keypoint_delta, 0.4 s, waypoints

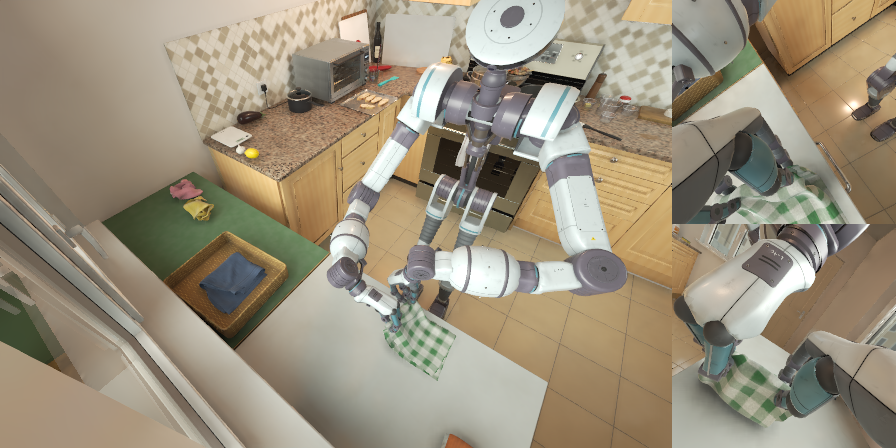R 157 984 485, 31 92 -25, 72 -40 -56, 1, tips 22 43 154, 31 65 154, 5 64 156. L 228 984 584, 31 92 -24, 72 -39 -57, 0, tips 20 -40 154, 28 -60 154, 5 -62 155. Base. Camera 1859, -3 71 70, 100 4 0

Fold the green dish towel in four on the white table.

R475537515493503508487509512t503531488i498483492m502487493 L476537516485509510491503506t505468488i500518492m501510495 B500500500
